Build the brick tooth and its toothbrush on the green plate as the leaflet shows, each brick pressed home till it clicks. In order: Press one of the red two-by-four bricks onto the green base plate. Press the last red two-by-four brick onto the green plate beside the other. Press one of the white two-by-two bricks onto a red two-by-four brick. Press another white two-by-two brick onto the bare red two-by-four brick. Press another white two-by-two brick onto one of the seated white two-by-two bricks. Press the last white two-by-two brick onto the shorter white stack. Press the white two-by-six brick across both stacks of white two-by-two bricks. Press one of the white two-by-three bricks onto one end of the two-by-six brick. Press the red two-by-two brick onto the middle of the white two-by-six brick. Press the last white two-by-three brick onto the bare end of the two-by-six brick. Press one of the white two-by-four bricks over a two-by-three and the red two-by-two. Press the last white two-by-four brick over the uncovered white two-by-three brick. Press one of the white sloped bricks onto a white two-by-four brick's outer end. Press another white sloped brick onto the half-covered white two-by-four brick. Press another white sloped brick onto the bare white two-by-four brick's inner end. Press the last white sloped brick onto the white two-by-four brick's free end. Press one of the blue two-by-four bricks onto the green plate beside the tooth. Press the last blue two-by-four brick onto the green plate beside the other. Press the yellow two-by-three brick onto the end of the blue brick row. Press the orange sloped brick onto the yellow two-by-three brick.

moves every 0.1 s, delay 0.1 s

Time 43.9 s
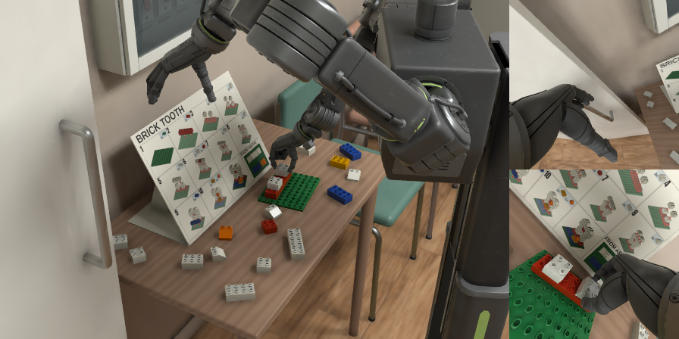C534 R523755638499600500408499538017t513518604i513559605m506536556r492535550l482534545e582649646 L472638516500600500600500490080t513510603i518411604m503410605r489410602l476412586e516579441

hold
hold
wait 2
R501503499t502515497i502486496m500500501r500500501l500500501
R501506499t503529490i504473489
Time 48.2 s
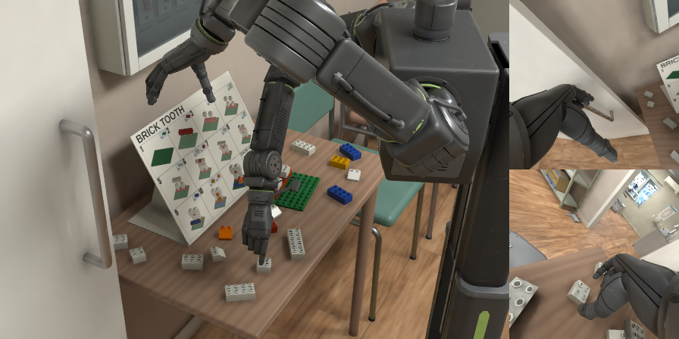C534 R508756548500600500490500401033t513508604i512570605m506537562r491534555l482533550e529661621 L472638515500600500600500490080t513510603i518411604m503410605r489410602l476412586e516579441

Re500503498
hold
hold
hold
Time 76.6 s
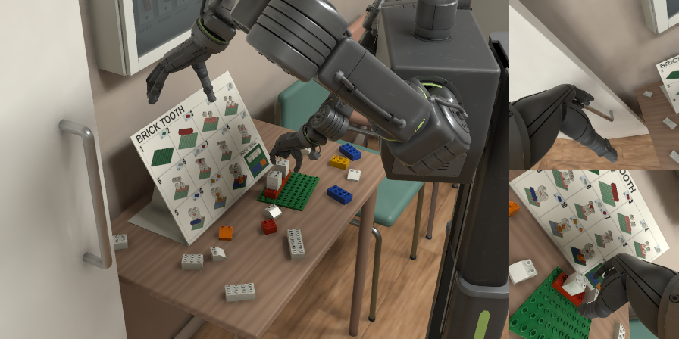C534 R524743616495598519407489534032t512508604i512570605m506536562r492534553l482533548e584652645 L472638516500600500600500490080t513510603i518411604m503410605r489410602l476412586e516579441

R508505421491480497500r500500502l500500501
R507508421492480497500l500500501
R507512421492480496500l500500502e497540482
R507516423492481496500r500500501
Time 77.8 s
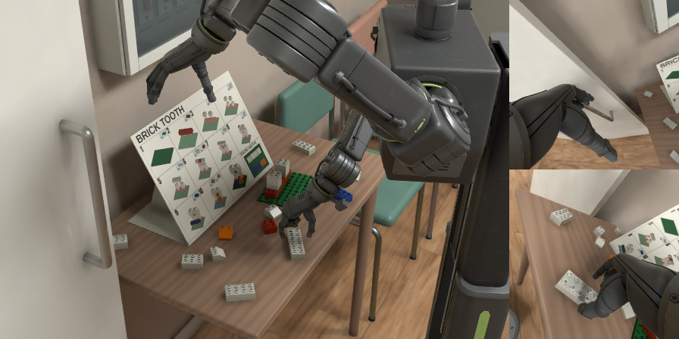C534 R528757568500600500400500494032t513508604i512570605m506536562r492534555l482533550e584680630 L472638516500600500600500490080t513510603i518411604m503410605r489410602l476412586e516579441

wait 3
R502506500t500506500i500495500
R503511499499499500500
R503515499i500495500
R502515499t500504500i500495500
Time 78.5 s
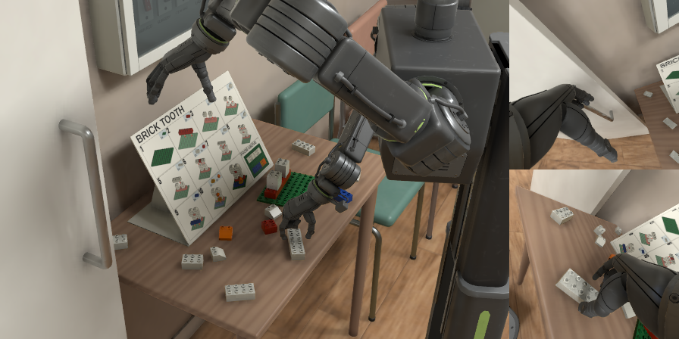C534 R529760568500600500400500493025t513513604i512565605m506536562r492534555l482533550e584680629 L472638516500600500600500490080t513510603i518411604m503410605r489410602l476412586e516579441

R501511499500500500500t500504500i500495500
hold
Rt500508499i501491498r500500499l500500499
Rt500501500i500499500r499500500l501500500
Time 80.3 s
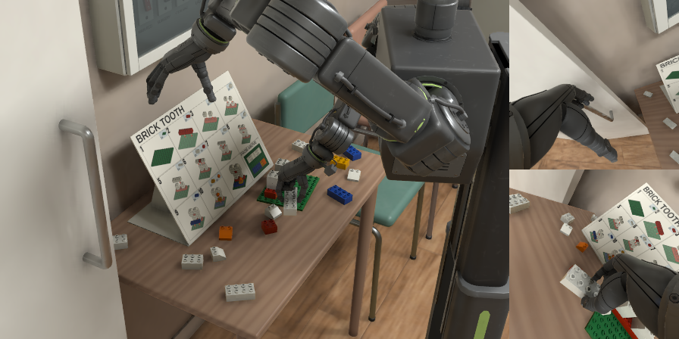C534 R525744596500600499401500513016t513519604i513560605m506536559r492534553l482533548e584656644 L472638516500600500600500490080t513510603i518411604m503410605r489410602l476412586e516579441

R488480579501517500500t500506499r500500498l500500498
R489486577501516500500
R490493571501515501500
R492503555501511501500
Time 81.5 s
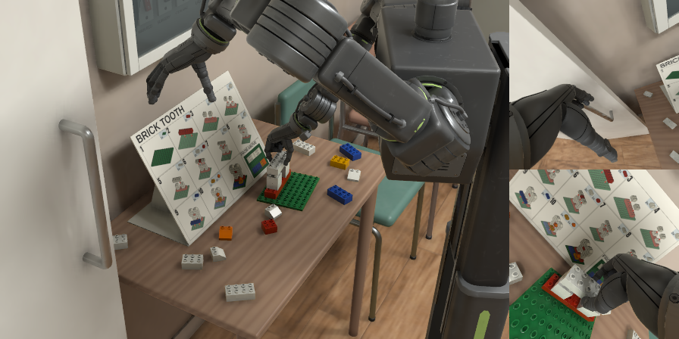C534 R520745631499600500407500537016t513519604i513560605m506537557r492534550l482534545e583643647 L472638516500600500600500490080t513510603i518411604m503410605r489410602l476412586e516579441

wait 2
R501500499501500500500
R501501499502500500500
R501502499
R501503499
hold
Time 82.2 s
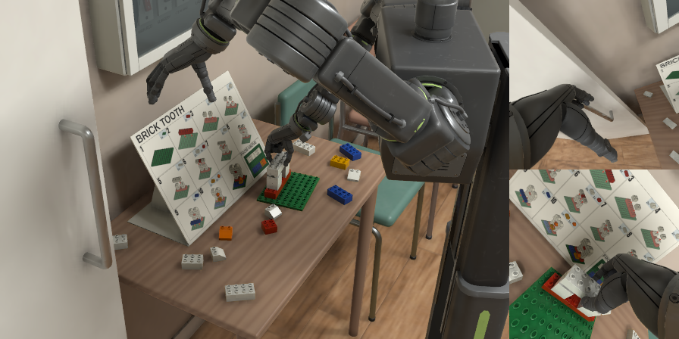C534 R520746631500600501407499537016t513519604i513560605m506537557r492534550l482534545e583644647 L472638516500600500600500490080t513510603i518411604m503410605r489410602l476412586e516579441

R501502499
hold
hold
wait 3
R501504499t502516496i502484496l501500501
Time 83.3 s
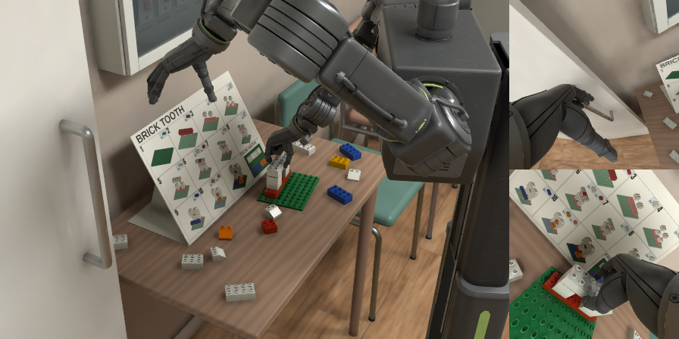C534 R520748631499600502407499537014t512522604i513559605m506537556r492535549l482534545e583646646 L472638515500600500600500490080t513510603i518411604m503410605r489410602l476412586e516579441

Rm500500498r500501498l500501498
Rm500500498
hold
hold
R500505501t502522493i503478493
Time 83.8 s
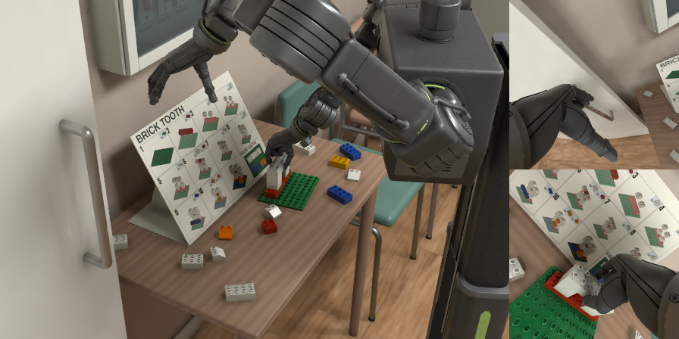C534 R520748631499600502407498537013t512522604i513559604m506537553r492536547l482535543e583647646 L473638515500600500600500490080t513510603i518411604m503410605r489410602l476412586e516579441

R500501500t500501500i500500501m500500501
R500500500t500499500i500501500
R501499500t500499500i500502500
R501497500t500499500i500502500
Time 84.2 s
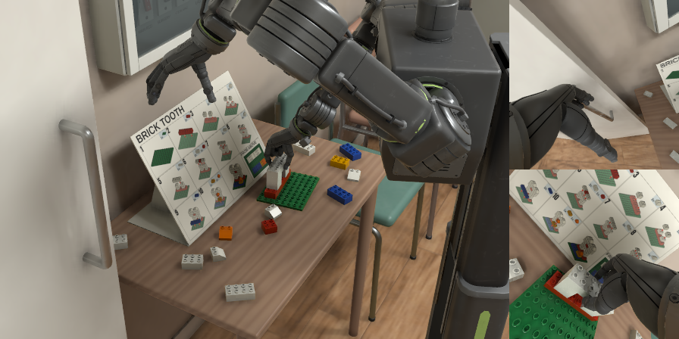C534 R519748631500600501407499537018t511519604i512562605m506537554r492536547l482535543e583647646 L472638516500600500600500490080t513510603i518411604m503410605r489410602l476412586e516579441

R502493499t500499500i500503500
R501486499t501490500i501509501m500499503r500498502l500499503
R498479497500498500500t501489500i501510500m500500505r500498503
R486473487500490500500t501491500i500507500m500500505r500499505l500498505
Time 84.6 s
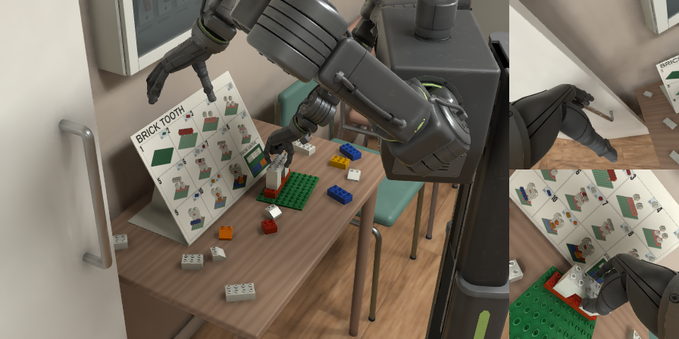C534 R519745631500600502407499537028t512512604i513569605m506537557r492534549l482534545e583643647 L472638516500600500600500490080t513510603i518411604m503410605r489410602l476412586e516579441

R473471476500480500500i500501500m500500505r500500504
R463476465500472500500r500499503l500500502
R459484458500467500500m499500503r500499502l501500501
R459492453499465500500r500500503l501500502
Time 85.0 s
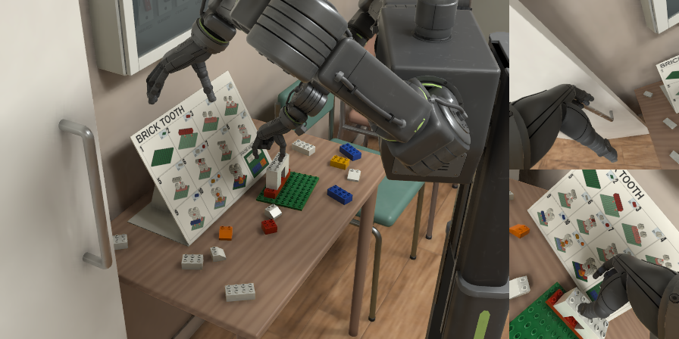C534 R509737622500600502401500512032t512508604i513570605m506537561r492533553l482533548e581643647 L472638516500600500600500490080t513510603i518411604m503410605r489410602l476412586e516579441

R460498449499464501500
R462502445499464501500e470532490
R463505441500463501500
R464507437500462501500
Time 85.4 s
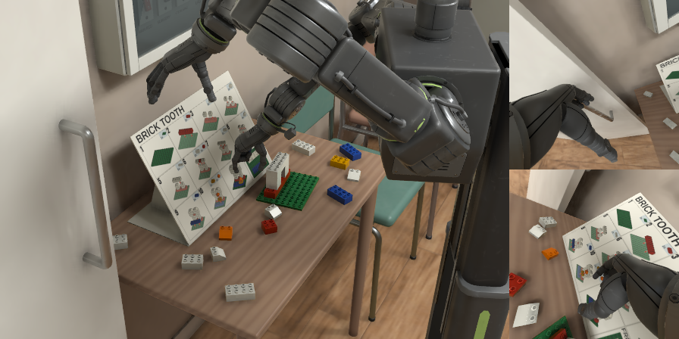C534 R497738605500600501404500472033t512508604i513570605m505537562r492534556l482533550e573653644 L472638516500600500600500490080t513510603i518411604m503410605r489410602l476412586e516579441

R464509435500460501500
R465510434500460500500
R465511434500459500500
R465512435500459500500
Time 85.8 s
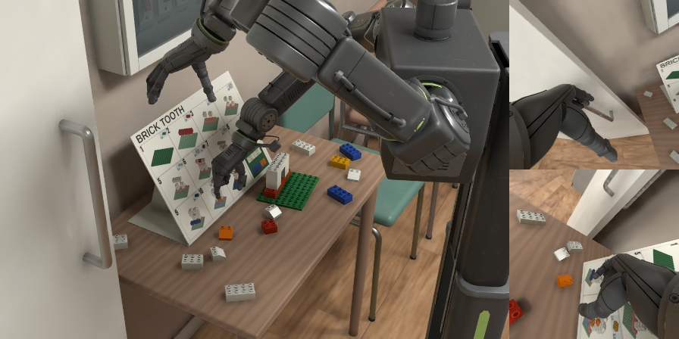C534 R485742584500600500425500434033t512508604i513570605m505537562r492534556l482533550e555662637 L472638516500600500600500490080t513510603i518411604m503410605r489410602l476412586e516578441

R465512436500459500500
R464514437500457500500
R464516440500456500500
R467521445499459501500
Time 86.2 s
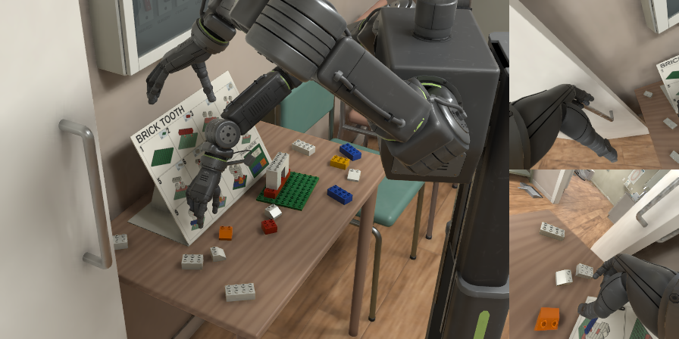C534 R473747564501600501463501407033t512508604i513570605m505537562r492534556l482533550e535669621 L472638516500600500600500490080t513510603i518411604m503410605r489410602l476412586e516578441

R472525453499464501500
R482526468499475501500
R491523482499485501500
R498515493
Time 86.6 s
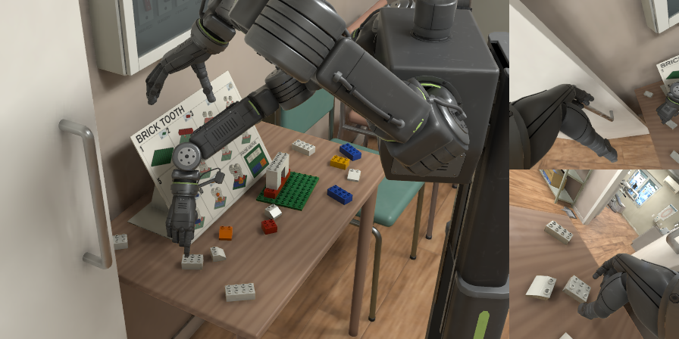C534 R465755552500600500495500400033t512508604i513570605m505537562r492534556l482533550e524676600 L472638515500600500600500490080t513510603i518411604m503410605r489410602l476412586e516578441

R500508498
hold
hold
hold
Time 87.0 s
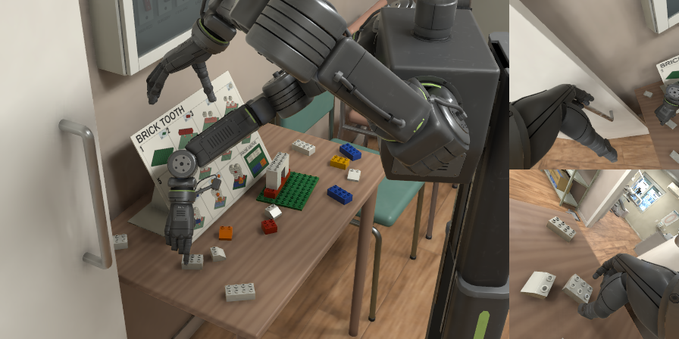C534 R465757552500600499497499400033t512508604i513570605m505537562r492534556l482533550e523677597 L472638515500600500600500490080t513510603i518411604m503410605r489410602l476412586e516578441

hold
hold
R502499500
hold
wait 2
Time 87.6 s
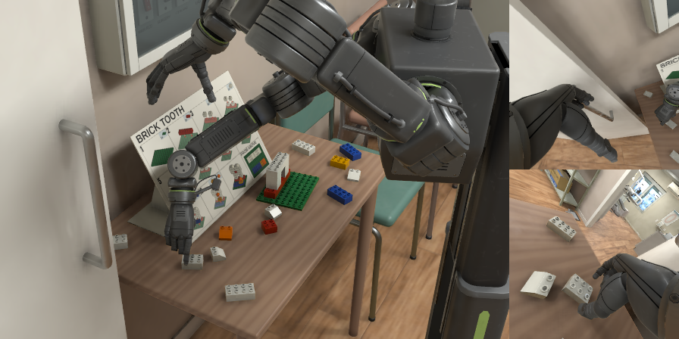C534 R465757552500600499497499400033t512508604i513570605m505537562r492534556l482533550e523677597 L472638515500600500600500490080t513510603i518411604m503410605r489410602l476412586e516578441

hold
hold
R501499501
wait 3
R502505500t500504500i500497500
R503511500501499500500t500506500i500495500
R503515500
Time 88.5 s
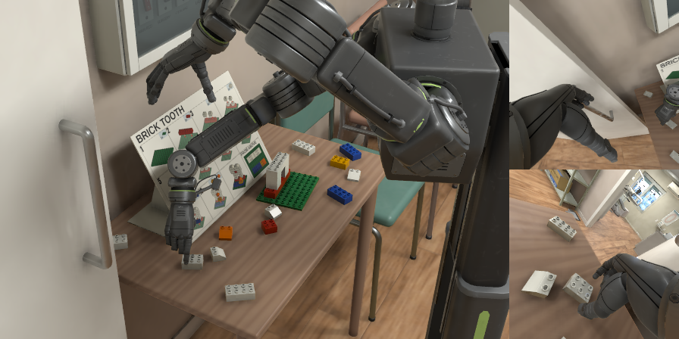C534 R465758552500600499497499400030t513510604i513569605m505537562r492534556l482533550e523677596 L472638515500600500600500490080t513510603i518411604m503410605r489410602l476412586e516578441

R502514499t500505500i500495500
R502510500t500504500i500495500
Ri500495500
Rt500504500i500495499
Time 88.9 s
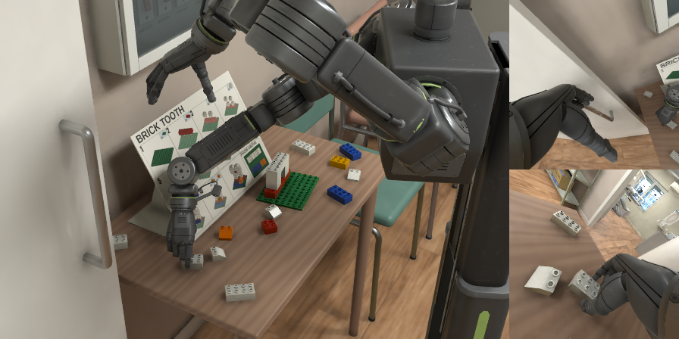C534 R465763552500600500498500400021t513516604i513562605m505537562r492534556l482533550e523679592 L472638515500600500600500490080t513510603i518411604m503410605r489410602l476412586e516578441

Rt501516497i502484496m501500498r500500498l500500498
Rt500501500i500498500m501500500r499500500l500499500
Rt500506499i500493499m500500499r500500499l500500499
Rt501512497i501487497m500500497r500500498l500500498
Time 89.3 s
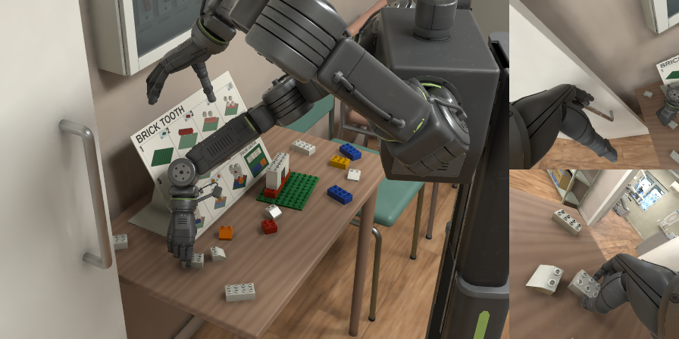C534 R465763552500600500498500400017t513518604i513560605m506537562r492534555l482532549e523679592 L472638515500600500600500490080t513510603i518411604m503410605r489410602l476412586e516578441

Rt501510498i501489497m500500497l501500498
Rt501508499i501491499m500500497r500500498l501500498
Rt501505499i501494499m500500497r500500498l501501498
R501495500500501500500t500505499i500495499r500500498l500500498
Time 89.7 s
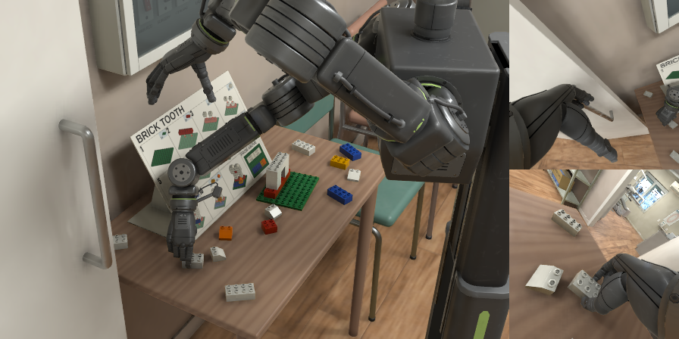C534 R465763552500600500498500400016t513518604i513558605m505537558r492534552l483533547e523679592 L472638515500600500600500490080t513510603i518411604m503410605r489410602l476412586e516578441

R502488501t500505499m500500498r500500498l500500498
R505479507500506500500r500501498l500501499
R512471517500515500500
R520467528500525500500e528481570
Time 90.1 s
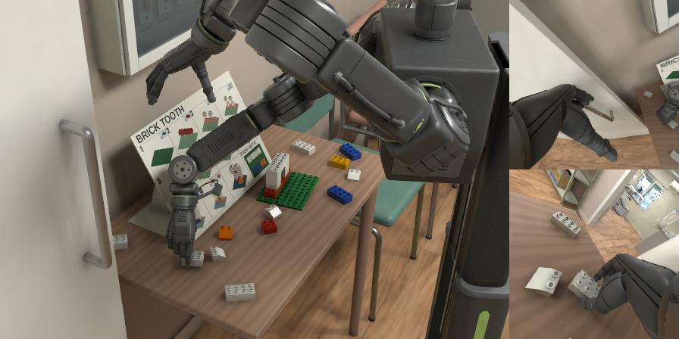C534 R466759553500600501495501400017t513518604i512559605m505537556r492534550l482534545e526677600 L472638515500600500600500490080t513510603i518411604m503410605r489410602l476412586e516578441

R528467536499533500500e536475575
R533470541499537500500
R535473542498537500500
R534475542498536500500
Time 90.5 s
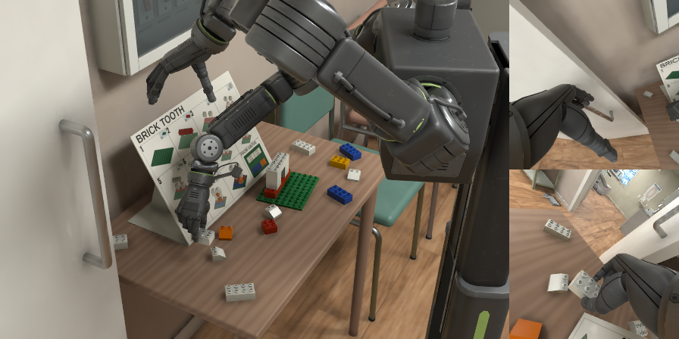C534 R474749565500600502460501408017t513518604i512559605m505537556r492535550l482534545e538669624 L472638516500600500600500490080t513510603i518411604m503410605r489410602l476412586e516578441

R534476542498534500500
R534476544499534500500
R536476546499535500500
R537476550499536500500
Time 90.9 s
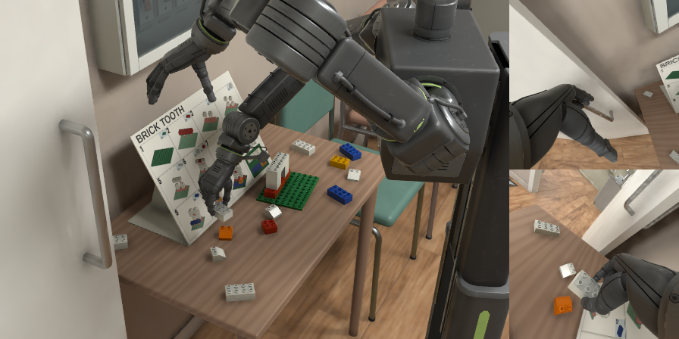C534 R485742579500600500428500430017t513518604i512559605m505537556r492535550l482534545e554661637 L472638516500600500600500490080t513510603i518411604m503410605r489410602l476412586e516579441

R539476553500538499500
R539477555500539499500
R540480555500539500500
R539484555500540500500
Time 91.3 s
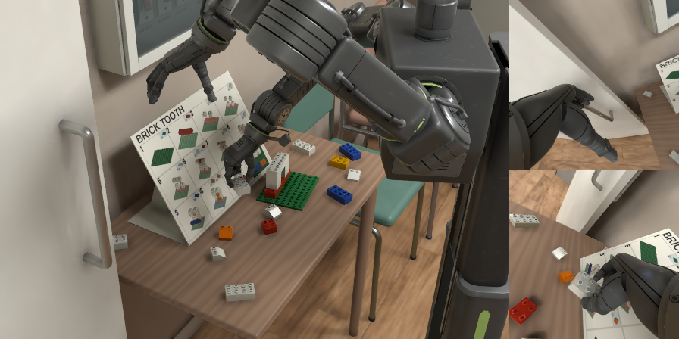C534 R497734596501600500406500466017t513518604i512559605m505537556r492535550l482534545e572651645 L472638516500600500600500490080t513510603i518411604m503410605r489410602l476412586e516579441

R540490556500540500500
R538498554501540500500
R536507550501538500500
R530515541501532500500t499505499i501495499
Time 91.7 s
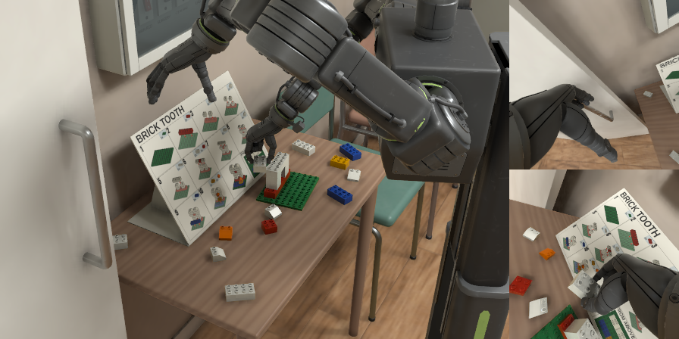C534 R510732614501600499400501509017t513518604i512559605m505537556r492535550l482534545e580639648 L472638516500600500600500490080t513510603i518411604m503410605r489410602l476412586e516579441

R521520529500523500500
R513520518500514500500
R507518508
R504513503501503500500
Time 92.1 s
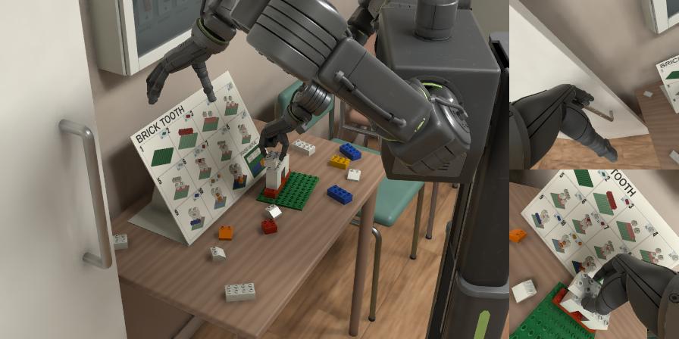C534 R516738624500600499406501534017t512518604i512559605m505537556r492535550l482534545e581640648 L472638516500600500600500490080t513510603i518411604m503410605r489410602l476412586e516579441

hold
hold
hold
hold
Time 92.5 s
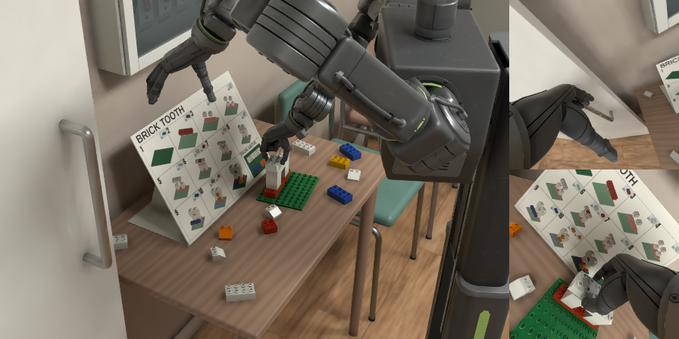C534 R517740624500600500406500535017t511518604i512559605m505537556r492535550l482534545e581642647 L472638516500600500600500490080t513510603i518411604m503410605r489410602l476412586e516579441

hold
R500499499
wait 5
R501499498
Rt502505499
hold
hold
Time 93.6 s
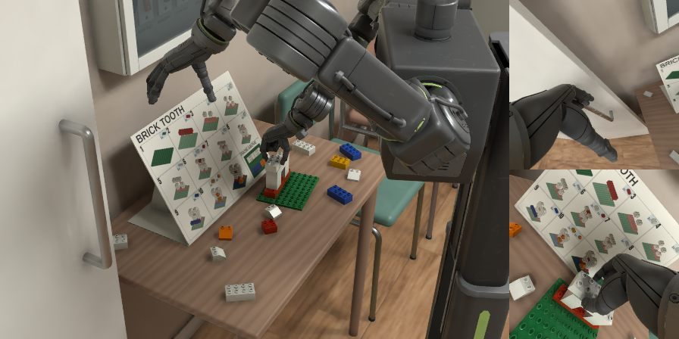C534 R516740624500600500406500535017t513518604i512559605m505537556r492535550l482534545e581642647 L472638516500600500600500490080t513510603i518411604m503410605r489410602l476412586e516579441

R500500499499501500500
R499500499498502500500
R499501499498502500500
Rt499505500
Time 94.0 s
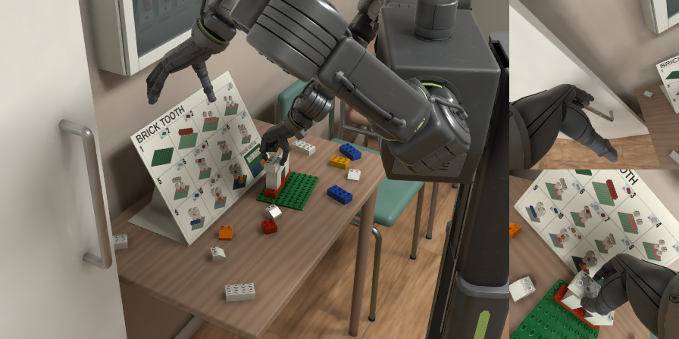C534 R516740624500600498407501537017t513518604i512559605m505537556r492535550l482534545e581642647 L472638516500600500600500490080t513510603i518411604m503410605r489410602l476412586e516579441

R501502498
R501502499
R501503499
hold
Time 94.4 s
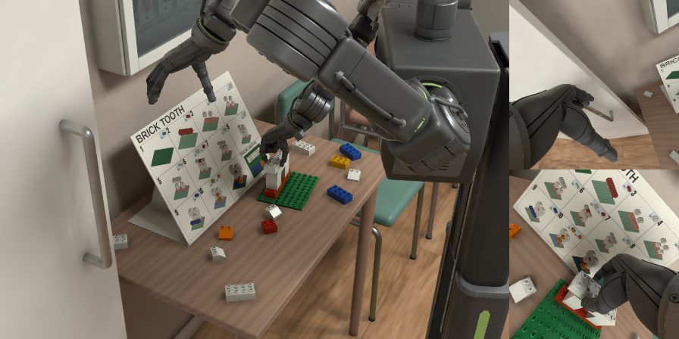C534 R516741624500600498407501537017t512518605i512558605m505537556r492535550l482534545e581643647 L472638516500600500600500490080t513510603i518411604m503410605r489410602l476412586e516579441

hold
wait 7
R501499499
R501497499
R501497500
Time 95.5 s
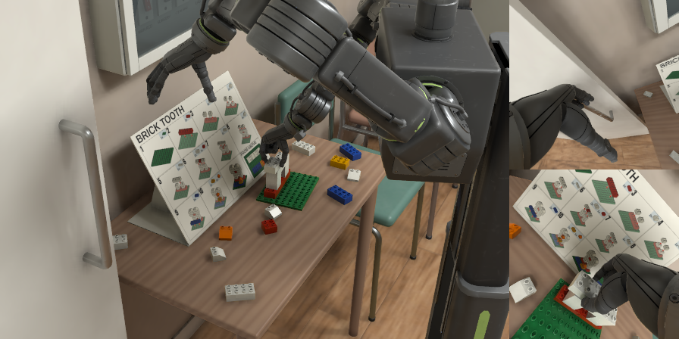C534 R516741624500600498407501537017t512518605i513558605m505537556r492535550l482534545e581643647 L472638516500600500600500490080t513510603i518411604m503410605r489410602l476412586e516579441

R501498500499499500500t502506499i501496500
R501500500
R501502499
R501502499
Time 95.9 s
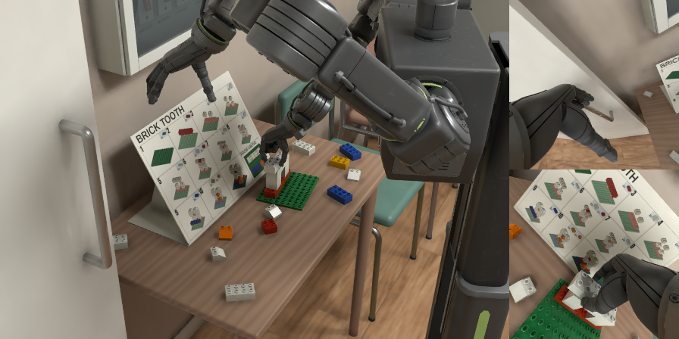C534 R516741624501600497407502536017t513519604i513559606m505537556r492535550l482534545e581643647 L472638516500600500600500490080t513510603i518411604m503410605r489410602l476412586e516579441

R501502499
hold
hold
hold
hold
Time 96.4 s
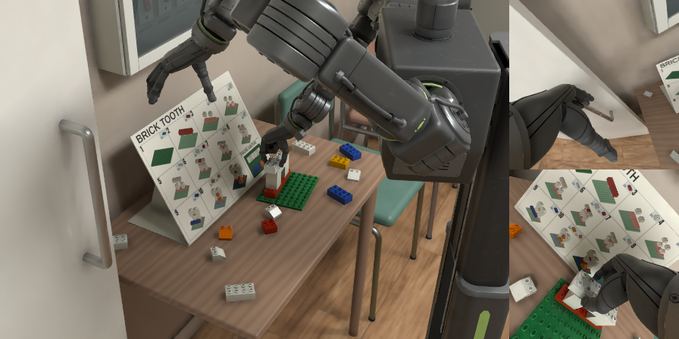C534 R516742624500600497407502536017t513519604i513559606m505537556r492535550l482534545e581643647 L472638516500600500600500490080t513510603i518411604m503410605r489410602l476412586e516579441

hold
R501504499t501514497i502485496m500500501r499500501l500500501
R501506499t503528490i504472489r499500500
R501509499t505540480i507461478m500500499r500501499l500500499
R501510499r500501498
R501510499t505540480i507461478m500500498
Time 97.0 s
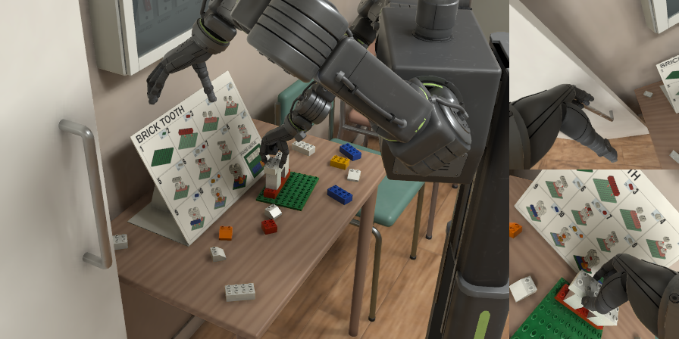C534 R516743624500600497407501536014t512520604i513558605m505537556r492535549l482534545e581645647 L472638515500600500600500490080t513510603i518411604m503410605r489410602l476412586e516579441

Rt506540480m500500498r500501498l500501498
R501507500500500499500m500501498
R500507500
hold
